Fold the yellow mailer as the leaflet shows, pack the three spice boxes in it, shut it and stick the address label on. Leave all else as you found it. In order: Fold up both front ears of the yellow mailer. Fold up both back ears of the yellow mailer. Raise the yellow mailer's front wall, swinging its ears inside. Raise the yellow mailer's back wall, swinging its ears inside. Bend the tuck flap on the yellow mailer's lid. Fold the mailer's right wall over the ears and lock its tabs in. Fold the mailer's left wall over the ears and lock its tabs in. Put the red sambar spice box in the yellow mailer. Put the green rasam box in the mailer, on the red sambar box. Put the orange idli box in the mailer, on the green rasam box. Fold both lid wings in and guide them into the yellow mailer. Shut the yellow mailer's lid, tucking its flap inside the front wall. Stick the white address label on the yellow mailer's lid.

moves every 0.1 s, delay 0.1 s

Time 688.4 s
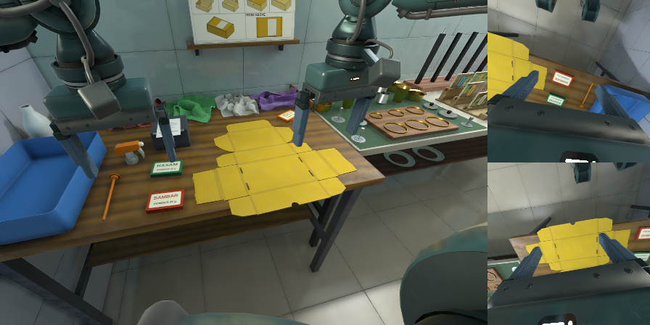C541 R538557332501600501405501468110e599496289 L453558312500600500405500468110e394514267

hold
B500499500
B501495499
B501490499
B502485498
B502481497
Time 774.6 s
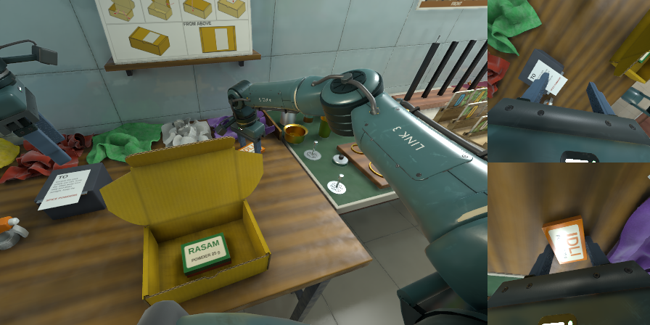C541 R506611392515598514430500572059e542538327 L410562328513598514563502423073e383507248

R500487500500500500496
R500473500500500500509
R500457500
R500450498
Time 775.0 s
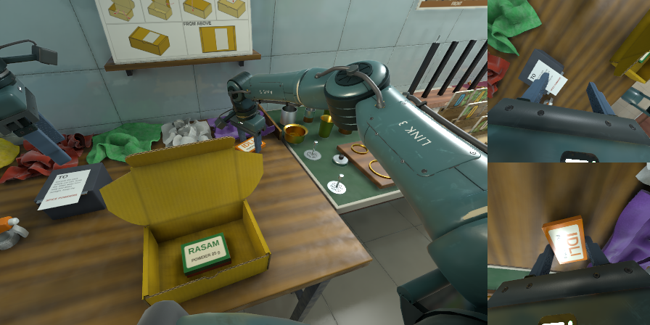C541 R506603392515598514430500572059e543535327 L410562328513598514563502423073e383507248

R505449490500501500500e513466495
R510454479500503500500
R517467465500504500500
R521480455499505500500
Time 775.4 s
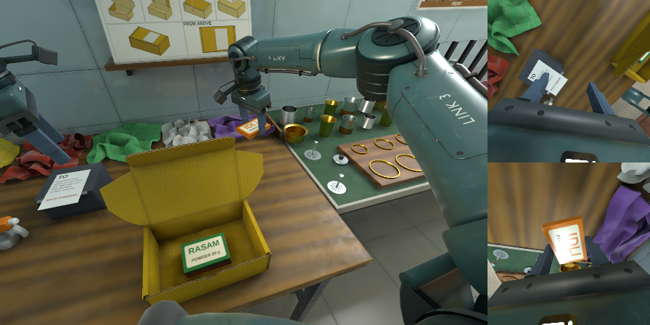C541 R508583386515598515432499574059e549521324 L410562328514598514563502423073e383507248

R524488450499505500500
R524490450499505499500
R524491449499506499500e539483482
R524491449499506500500e537485480
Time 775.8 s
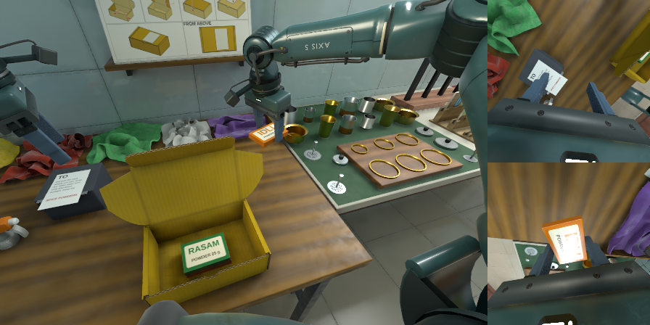C541 R518577366516598514437499578059e569512318 L410562328514598514563502423073e383507248

R524490449499506500500
R523491449499505500500e536500482
R519492449499505499500e533506485
R513495448499506499500e525505487
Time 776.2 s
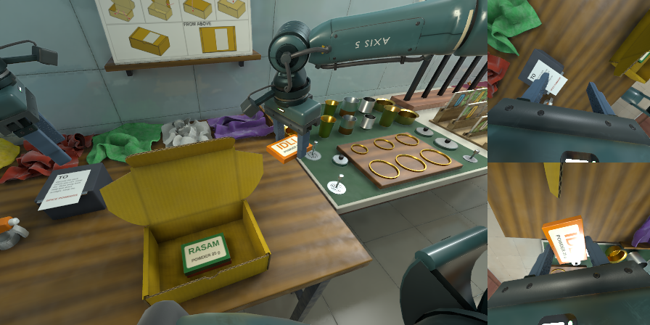C541 R527573344517598512444499583059e585508310 L410562328514598514563502423073e383507248

R500501448499506500500e509498492
R486506449499506500500
R475511453499506499500
R468513457499506499500
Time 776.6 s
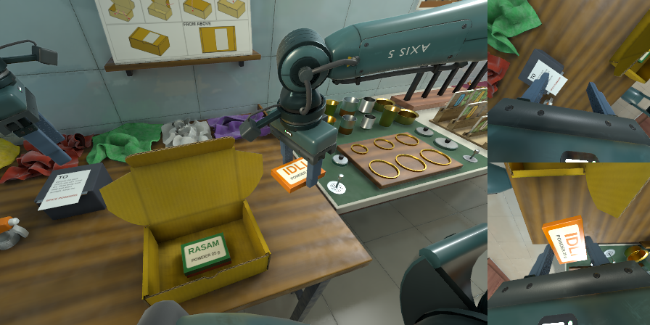C541 R525574323518598511451499587059e590507306 L410562328513598514563502423073e383507248

R461514463499506500500e453485514
R456514469499506501500e446487513
R451514477499506501500e440492512
R448514483500505501500e438497510
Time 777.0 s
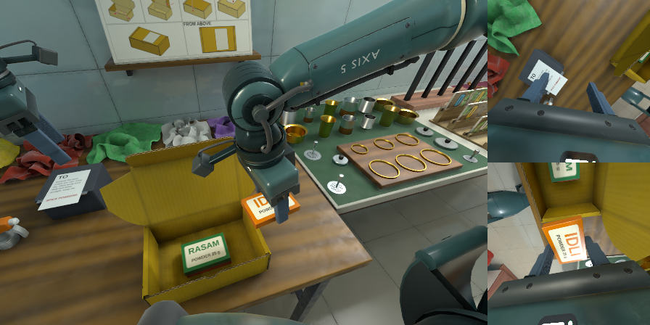C541 R508580308519598509459500591059e571501312 L410562328513598514563502423073e383507248

R446513487500505501500e438502507
R447513488500505501500e442505503
R455511490500505501500e452506500
R467508492
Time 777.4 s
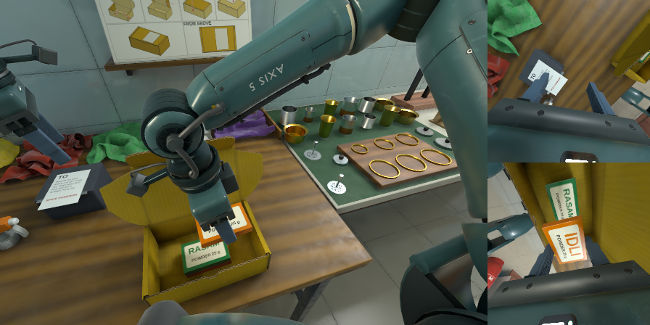C541 R487585303520598508465500594059e545501315 L410562328513598514563502423073e383507248

R482504495499502501500
R493502498
R499500500500500500500
R500500500
